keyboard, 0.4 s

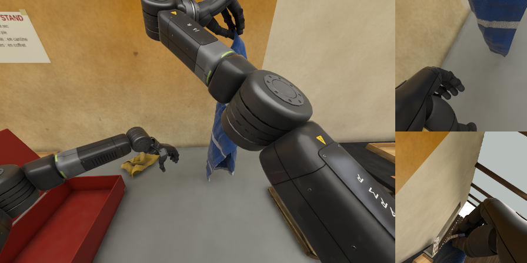R 107 -60 489, 77 53 36, 48 -85 22, 0, tips 14 39 125, 22 51 126, 4 51 127, -12 47 122, -28 49 109. L -131 450 462, 0 100 0, -59 0 -81, 58, tips 15 -10 124, 21 -83 125, 4 -83 125, -13 -83 122, -27 -86 109. Base. Head -3 29. Camera 633, 0 50 87, 100 0 0

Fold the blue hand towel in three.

L> d3 r8 s4 q2 l4 z9 thumb 0 6 0 index 0 -6 0 middle 0 -5 0 ring 0 -7 0 little 0 -6 -1
